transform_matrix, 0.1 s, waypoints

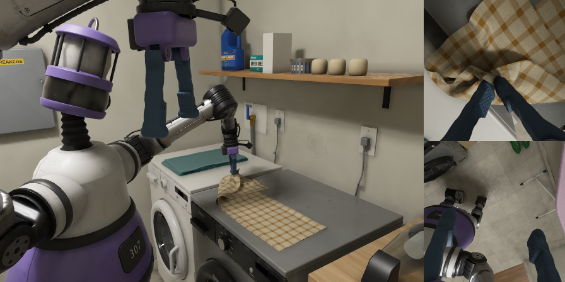R 411 -259 508, 0 0 -100, 0 -100 0, 100. L 296 685 73, 8 0 -100, 39 -92 3, 2. Camera 563 -625 582, -26 93 -26, 97 26 -3
right matrix: 1.000 0.000 -0.002 0.411 0.000 -1.000 0.000 -0.259 -0.002 0.000 -1.000 0.508; gripper: 0.100
left matrix: 0.916 0.392 0.083 0.296 0.393 -0.919 -0.001 0.685 0.076 0.033 -0.997 0.073; gripper: 0.002

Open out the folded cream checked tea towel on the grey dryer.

right matrix: 1.000 0.000 0.000 0.410 0.000 -1.000 0.001 -0.260 0.000 -0.001 -1.000 0.508
left matrix: 0.920 0.343 0.189 0.269 0.346 -0.938 0.021 0.679 0.185 0.046 -0.982 0.086; gripper: 0.004
